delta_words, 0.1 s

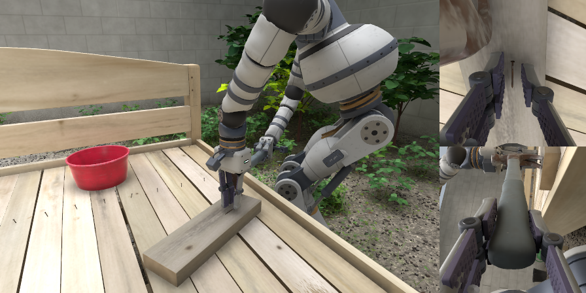R 147 378 986, -26 -14 -95, -6 99 -13, 32. L 28 386 674, 0 100 0, 76 0 -65, 18. Camera 470, 0 33 94, 100 1 0

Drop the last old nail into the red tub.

R right 0 tipaway 0 close 10 L down 9 tipaway 0
